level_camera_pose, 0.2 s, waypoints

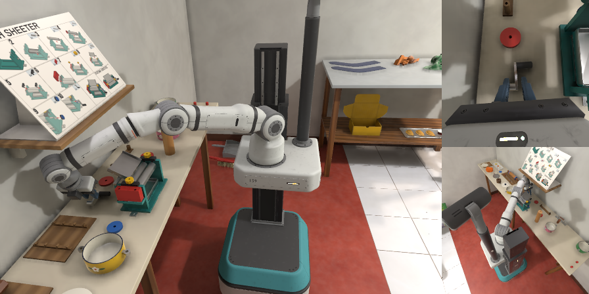R -506 673 846, 4 87 50, 100 0 -8, 25. Base. Camera 713, -3 51 86, 100 6 0
R373668461504587550600500492025 B500500500

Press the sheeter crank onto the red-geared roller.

R374672464504587550600500492023
